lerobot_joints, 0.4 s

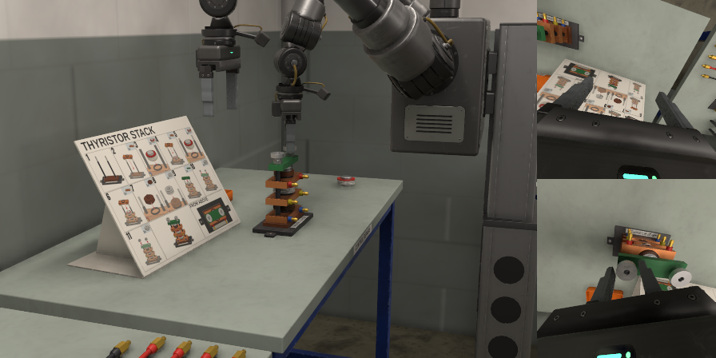R joints 137 -10 -142 119 -20 19 -172, 413 -45 190, 0 0 -100, -36 93 0, 41. L joints 143 39 -129 118 -70 34 161, 449 311 328, 0 0 -100, 0 100 0, 110. Torso joints 747. Base. Camera -77 1574 487, 31 -92 -22, -95 -32 0
{"right_j1.pos": 137.3, "right_j2.pos": -10.0, "right_j3.pos": -141.6, "right_j4.pos": 119.3, "right_j5.pos": -20.0, "right_j6.pos": 19.2, "right_j7.pos": -172.4, "right_grip.pos": 38, "left_j1.pos": 143.2, "left_j2.pos": 39.1, "left_j3.pos": -129.1, "left_j4.pos": 117.9, "left_j5.pos": -70.5, "left_j6.pos": 33.8, "left_j7.pos": 160.6, "left_grip.pos": 100, "t1.pos": 747.5, "forward.pos": 0.0, "left.pos": 0.0, "turn_left.pos": 0.0}

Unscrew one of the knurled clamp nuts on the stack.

{"right_j1.pos": 129.7, "right_j2.pos": -2.6, "right_j3.pos": -129.4, "right_j4.pos": 118.9, "right_j5.pos": -37.5, "right_j6.pos": 18.2, "right_j7.pos": -141.1, "right_grip.pos": 38, "left_j1.pos": 143.1, "left_j2.pos": 39.1, "left_j3.pos": -129.1, "left_j4.pos": 117.9, "left_j5.pos": -70.4, "left_j6.pos": 33.7, "left_j7.pos": 160.6, "left_grip.pos": 100, "t1.pos": 747.8, "forward.pos": 0.1, "left.pos": 0.0, "turn_left.pos": 0.0}
